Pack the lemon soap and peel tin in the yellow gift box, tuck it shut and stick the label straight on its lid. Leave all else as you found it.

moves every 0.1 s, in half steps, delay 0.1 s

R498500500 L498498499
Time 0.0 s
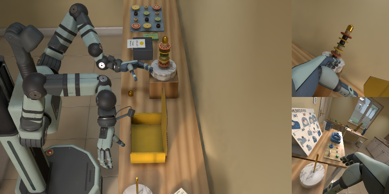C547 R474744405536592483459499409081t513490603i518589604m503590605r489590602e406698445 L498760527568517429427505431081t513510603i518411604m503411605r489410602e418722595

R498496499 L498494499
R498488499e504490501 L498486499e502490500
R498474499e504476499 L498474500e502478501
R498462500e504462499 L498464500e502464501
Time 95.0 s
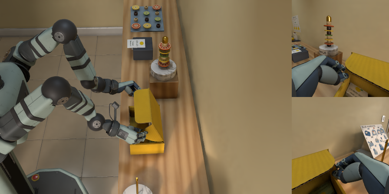C547 R498767446567558547562492422001t516531604i521547607m505542605r492534551e430684426 L494766497573557462449508414001t516468604i521451607m505457604r492466551e425679497

R481538505505488486500e535556491 L481536488497512488500e533550500
R483538504505490488500e533560492 L483538490497512486500e539560517
R484540504505490488500t496517493m500495497r500501498e527560501 L486538493497512486500t496483493r500499498e537568517
R488538501503490489500 L488536495497510486500
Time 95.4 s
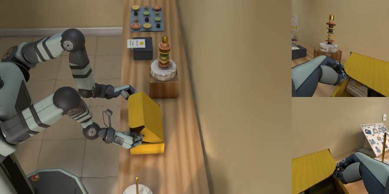C547 R495774446570550551564488424002t515530604i520547607m504542605r492534549e436694425 L491772497576549458446513417003t515468605i521450607m505456604r492466549e431689496

R488534503503490489500 L488532493497510488500
L489522490
R493512504m500495498r500501499 Lr500499499
hold
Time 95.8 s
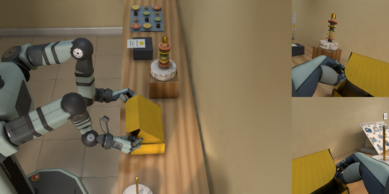C547 R494778445572544554566484426003t514529604i521547607m504543605r492535548e439705428 L490777497578543455444515418003t514469605i521450607m505455604r492465548e437702499

R495504505500494502500
hold
hold
R497502503500496502500 L494504493500504500500i496517494m500503499r500499500
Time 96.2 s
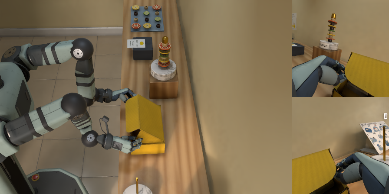C547 R494778445571544554566484426004t514529604i521547607m505543605r492536547e439705428 L490777497578543455444515418003t514469605i521450607m505455604r492464547e437702499

R496500501t497513496i497488496m500497499 L495504497500502500500t498484493i496516494
R496500501500498500500t499505499i499496499m500499500 L498504499m500502500
Rt500500499i500501500m500501500 L496502501502502500500t497484494
R496500501t500500499 Lm500500501
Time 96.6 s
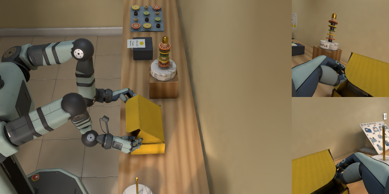C547 R494778445572543554565484426005t514527605i520547607m505543605r492536547e439705428 L490777497579543455445515418003t514470605i521451607m505456604r492463547e437703500

Ri500502500m500502500
Rt499500500m500502500 Lt497484494
Rt500499500i500505500m500504500
R492498500t499495500i499509500m500509500r500499502
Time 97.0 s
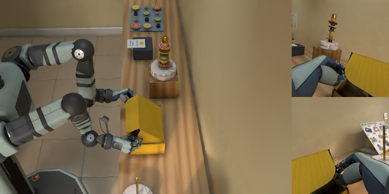C547 R493778445571544555566485426008t514525604i520547607m505545605r492536547e439705428 L490777497579542455445516418004t514470605i521452607m505456605r492463547e438704500

R485496500t499495500i500512497r500498505
R477494498500500500500i500511497r500498506e492500518
R471494493t499501500i501504498m500501500r500499505e481492540 Lt499486495i497513495m499505497
R475490482497496503500t499499500i501501499m501503500r500500504e483480521 L494504500500498500500e501502487
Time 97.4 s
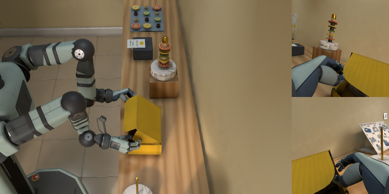C547 R490777445571544555566485427022t513521605i519557605m505553605r492534552e438704429 L490777497579542455445516418002t513469605i521452607m505456605r492463547e438704500

R483488473491490506500t499497500i500500501m501505500e495464481 L493504498500496500500e501508479
R494488460488486509500t500497500i500501500e508446434 L493502498502496500500i496513495m500502499e500508477
R501488454486482512500t499501499i500501500m500503500e506430408 L495502497502496500500e499508480
R501486463488480511500t498500499i500503500m500504500e490420412 L496504499502496500500e499508480
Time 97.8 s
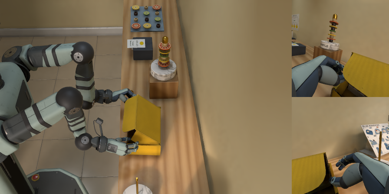C547 R488776440564551557572484433030t513515605i520558606m506557605r492534555e436698428 L490777497580542457447516417001t514469605i521454606m505458604r492463547e437705497

R500484477488480511500t499501500i500501500m500502500e473422443 L496504499502496500500e499508480
R500484490486480512500t500497500i500504500m500504500e461430483 Le499506486
R502480500487478514500t501500500i500502500m500502500e459442502
R503480505485476514500t500497500i500505500m500505500e465456500 L496502501500500500500
